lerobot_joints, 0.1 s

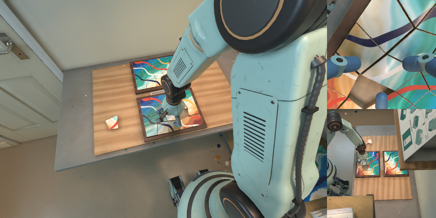R joints -13 20 131 -6 20 9, 333 84 50, 1 0 -100, 99 17 1, 59, tips 0 -37 139, 32 19 138, -32 19 139. Torso joints 273. Base. Camera 37 195 685, 47 -11 -87, -23 -97 0
{"j1.pos": -13.4, "j2.pos": 20.3, "j3.pos": 131.3, "j4.pos": -5.9, "j5.pos": 20.4, "j6.pos": 9.2, "grip.pos": 41, "thumb_x.pos": 0.0, "thumb_y.pos": -37.3, "thumb_z.pos": 138.9, "index_x.pos": 32.4, "index_y.pos": 19.0, "index_z.pos": 138.5, "middle_x.pos": -32.4, "middle_y.pos": 18.9, "middle_z.pos": 138.8, "t1.pos": 273.5, "forward.pos": 0.0, "left.pos": 0.0, "turn_left.pos": 0.0}

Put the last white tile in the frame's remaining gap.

{"j1.pos": -15.6, "j2.pos": 18.8, "j3.pos": 130.3, "j4.pos": -6.1, "j5.pos": 22.9, "j6.pos": 11.4, "grip.pos": 42, "thumb_x.pos": 0.0, "thumb_y.pos": -38.0, "thumb_z.pos": 140.5, "index_x.pos": 33.3, "index_y.pos": 19.1, "index_z.pos": 140.0, "middle_x.pos": -33.1, "middle_y.pos": 18.8, "middle_z.pos": 140.5, "t1.pos": 273.5, "forward.pos": 0.2, "left.pos": 0.2, "turn_left.pos": 0.0}
